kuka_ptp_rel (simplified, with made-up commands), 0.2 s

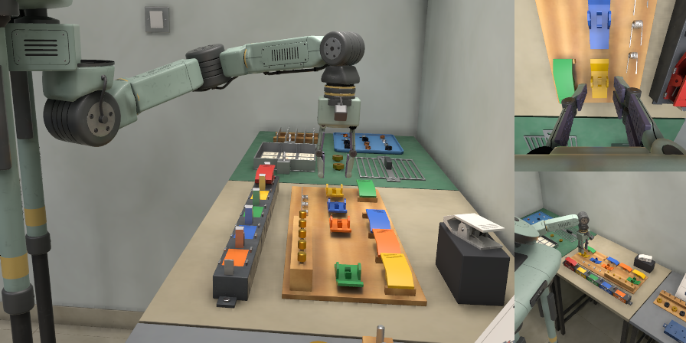R joints -42 102 81 97 76 97 53, 731 -74 67, -2 -1 -100, -94 33 1, 44. Torso joints 579. Base. Camera 287 -1147 350, 24 94 -25, 97 -25 1

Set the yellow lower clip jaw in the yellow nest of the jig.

PTP_REL {A1 0.09, A2 -0.05, A3 0.08, A4 -0.02, A5 0.07, A6 -0.06, A7 -0.05}
